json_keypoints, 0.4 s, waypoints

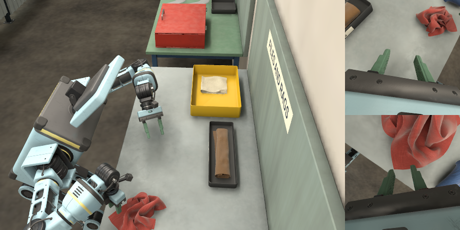R 363 -361 78, 0 -1 -100, 82 -58 0, 36. L 491 -14 171, 29 -60 -75, -91 -41 -3, 55. Base. Camera 704 -1144 1276, -9 75 -65, 100 9 -3
{"right": {"points": [363.4, -360.1, 197.8, 340.4, -344.7, 77.7, 386.5, -377.3, 77.9]}, "left": {"points": [456.8, 57.4, 261.3, 457.0, -29.4, 170.3, 525.9, 1.4, 172.4]}, "base": [0.0, 0.0, 0.000]}

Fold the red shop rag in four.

{"right": {"points": [349.6, -361.9, 173.1, 330.7, -344.9, 53.0, 368.2, -381.0, 53.2]}, "left": {"points": [460.7, 88.4, 254.0, 474.1, -9.6, 176.6, 538.0, 27.5, 176.0]}}
